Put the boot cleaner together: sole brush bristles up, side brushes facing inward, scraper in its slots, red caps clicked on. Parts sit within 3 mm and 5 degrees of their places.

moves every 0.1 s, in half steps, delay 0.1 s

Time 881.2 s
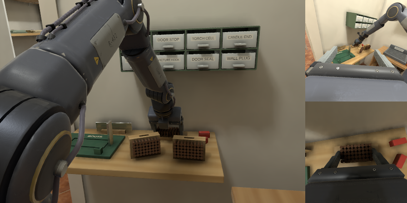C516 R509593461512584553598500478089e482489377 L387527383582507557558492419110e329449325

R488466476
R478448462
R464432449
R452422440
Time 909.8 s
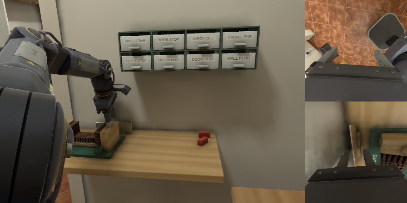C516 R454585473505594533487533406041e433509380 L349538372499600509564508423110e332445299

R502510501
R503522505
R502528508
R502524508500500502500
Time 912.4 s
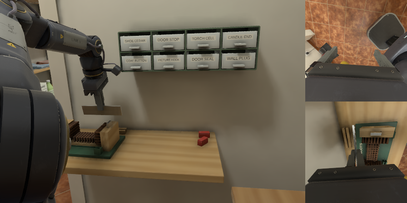C516 R447565457503598520484521403004e426493372 L349538372499600508564507423110e332445299

R439488390472504505500e450472451
R444526403476504504500
R457554426482504502500
R474576453
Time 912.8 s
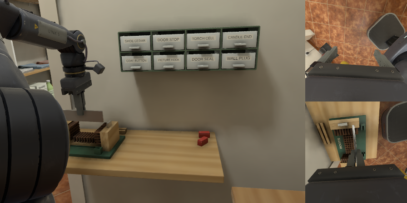C516 R436566436500600503481503402004e416486362 L349538372499600509564507423110e332445299

R488576476
R498560490
R501538496500500500500
R501518498
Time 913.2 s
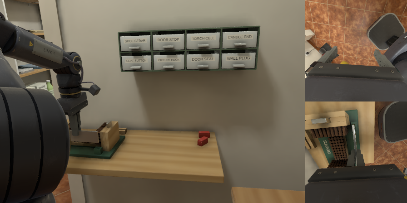C516 R433581432500600500480500402004e412492362 L349538372499600509564507423110e332445299

hold
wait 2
R501500498
R501504498500498500500
R503508497
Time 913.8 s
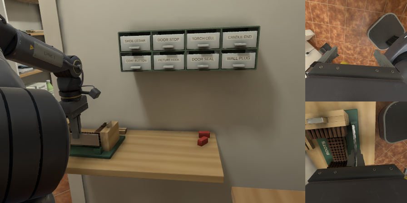C516 R433582432500600500480500402004e412492363 L349538372499600509564508423110e332445298

R504508499e497514505
R504506499
R503500497500500498500
R503500497499500496500
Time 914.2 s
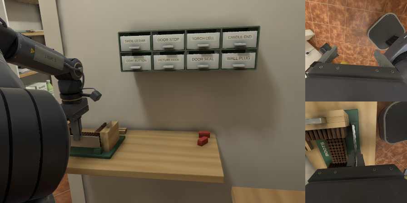C516 R433584432500600500481500402004e412494363 L349538372499600509564507423110e332445298

R501500498499500494500
R500502498
R498504499
R500504498
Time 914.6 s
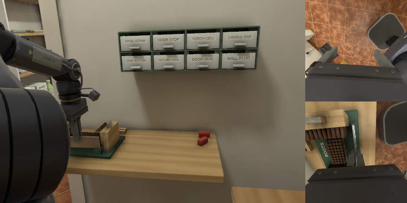C516 R433585432503600499481500402004e411496363 L349538372499600509564508423110e332445298

hold
hold
R501500498
R501496498
hold
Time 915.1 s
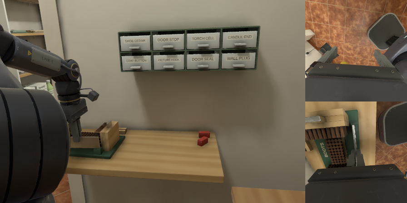C516 R433585432505600499481500402004e410496363 L349538372499600509564507423110e332445299

hold
R502498500500500500500
hold
hold
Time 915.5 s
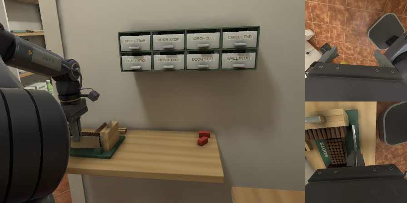C516 R433585432504600499481500402004e411496363 L349538372499600509564507423110e332445298

hold
R501500498
R501502498
R501504498
hold
R501504498
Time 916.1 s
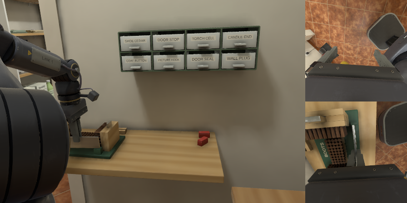C516 R433585432505600499481500402004e410496363 L349538372499600509564508423110e332445298

hold
R502504500
R503504497
hold
R499504496
hold
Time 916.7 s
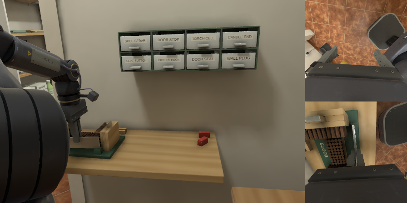C516 R433585432505600499481500402004e410496363 L349538372499600509564507423110e332445299

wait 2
R500504498
R501506498500500502500
R501506498500500500500
R501506498500500498500
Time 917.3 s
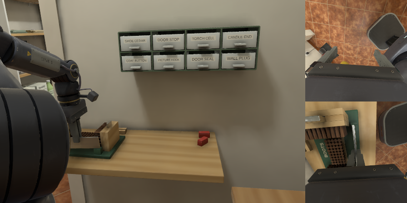C516 R433586432506600499481501402004e410497363 L349538372499600509564507423110e332445299

R503506497500500498500
R503504497500500498500
R503504497500500498500
R503504497
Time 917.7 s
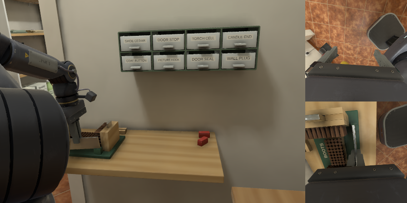C516 R433586432509600499481501402004e409498362 L349538372499600509564507423110e332445299

R503506497500500500500
R503506497500500498500
R501506498
R501506498500500498500
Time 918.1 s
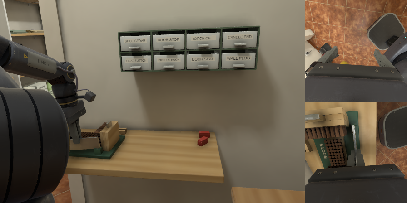C516 R433587432511599499481501402004e408499362 L349538372499600509564508423110e332445299

hold
hold
hold
R501504498
hold
hold
hold
R501502498500500500500
R501498498
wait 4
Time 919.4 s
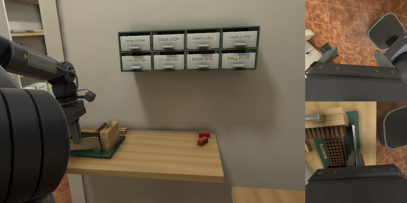C516 R433587432511599499481501402004e408499362 L349538372499600509564507423110e332445298

R500504498502500508500
R498510499502500516500
R498516499
R498520499
hold
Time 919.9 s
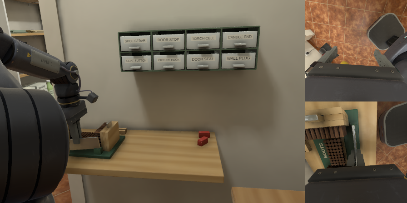C516 R433587432506600499481500402004e410497363 L349538371499600509564508423110e332445299

R498522499
hold
hold
R498520499
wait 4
R498504499502500508500
R498492499503500512500
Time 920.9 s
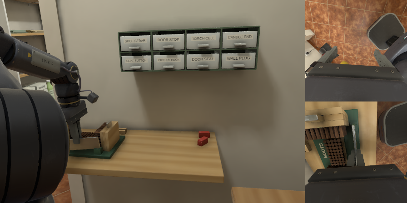C516 R433587432505600499481500402004e411496363 L349538371499600509564508423110e332445299

R498484500503500514500
R500484498503500514500
R500488498502500510500
R501494498502500508500
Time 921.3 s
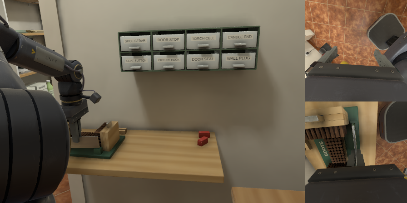C516 R432585432497600501481501402004e413493363 L349538372499600509564507423110e332445298

R502498500501500506500
R502500500501500506500
R504504499
R503506497
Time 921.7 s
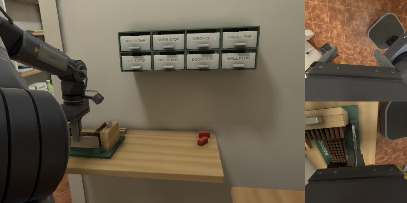C516 R432585432493600502481501402004e415491364 L349538372499600509564508423110e332445298

hold
hold
hold
R501506498
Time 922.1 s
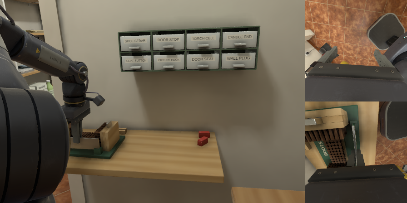C516 R432586432492600502481501402004e415491364 L349538372499600509564507423110e332445298

R501514498
R502516500
R502512500
R502506500
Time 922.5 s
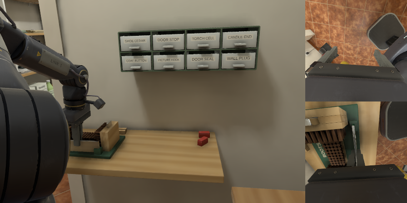C516 R432589432492600502481501402004e415493365 L349538372499600509564507423110e332445298

hold
hold
R501498498500500500500
hold
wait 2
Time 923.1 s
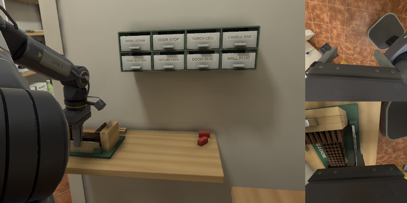C516 R432589432491600502481501402004e416493366 L349538372499600509564507423110e332445298

R502498500500500500513
hold
hold
hold
R501494498
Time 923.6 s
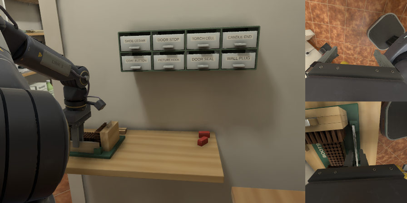C516 R432589432491600502481500402017e416493366 L349538372499600509564508423110e332445298

R503486497500500498500
R509468496501498498500
R519442495503492495500
R540426494506486492519
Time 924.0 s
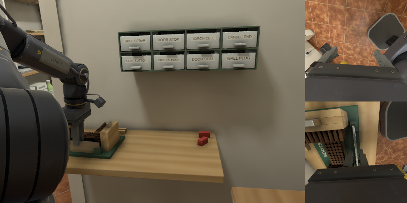C516 R434585432493600503482501402017e416489364 L349538372499600509564507423110e332445298

R572426492509478487500e514452480
R603438490511474485500e521456486
R617456491512470483500e530462495
R625476495512468481500e536472503
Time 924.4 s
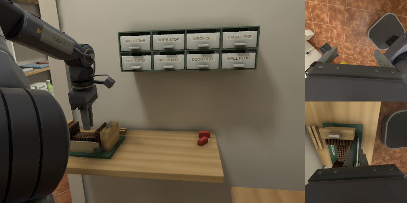C516 R449571431501600509498509400024e420479360 L349538372499600509564507423110e332445299

R626494501513464476500e538484513
R624508510513464476500e543494522
R620524517510464475500
R615534522508466473500
